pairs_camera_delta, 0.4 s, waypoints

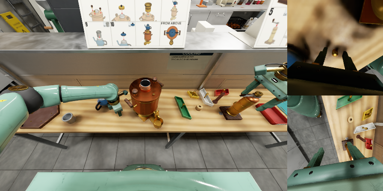R 452 17 395, 1 63 78, 0 -78 63, 75. L -173 110 661, 0 63 78, 51 67 -54, 49. Base. Head 0 52. Camera 603, 0 -62 -78

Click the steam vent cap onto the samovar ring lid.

L: position x=+0 y=+0 z=-1 rotation rx=+0.2 ry=+0.0 rz=+0.0 grip=-40 | base forward=+0 left=+0 turn_left=+0.0
